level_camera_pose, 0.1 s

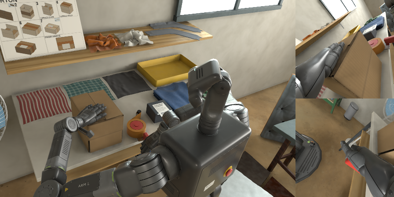R 142 1021 880, 14 99 3, -88 13 -45, 0, tips 64 96 80, 23 80 105, 5 84 111, -14 78 106, -31 68 91. L -175 865 905, 19 89 41, -37 45 -81, 29, tips 53 -105 75, 27 -143 97, 5 -153 102, -17 -144 99, -40 -123 85. Base. Camera 1805, 6 60 80, 99 -10 0
R535755470514599503412513455000t500500500i500500500m500500500r500500500l500500500 L456716476519589541463545419029t500500500i500500500m500500500r500500500l500500500 B500500500

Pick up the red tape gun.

R537755471524597508414525456000 L456717476519590539462544418028t501500499m500501501r500501500l500501501
